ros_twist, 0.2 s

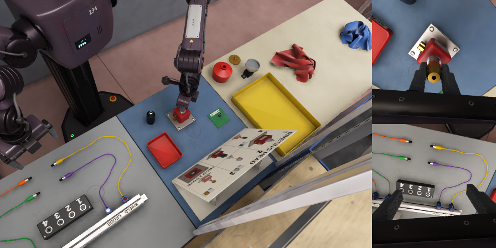R 327 -394 300, 0 0 -100, 0 100 0, 110. L 512 102 115, 0 0 -100, -33 94 0, 24. Base. Camera 745 -398 1061, -16 41 -90, 79 60 13

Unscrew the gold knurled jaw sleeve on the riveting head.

right_twist: {linear: {x: 0.002, y: 0.001, z: 0.000}, angular: {x: 0.00, y: 0.00, z: 0.00}}
right_gripper: {position: 0.110}
left_twist: {linear: {x: 0.002, y: 0.001, z: -0.001}, angular: {x: 0.00, y: 0.00, z: 0.00}}
left_gripper: {position: 0.035}
cmd_vel: {linear: {x: 0.000, y: 0.000}, angular: {z: 0.00}}
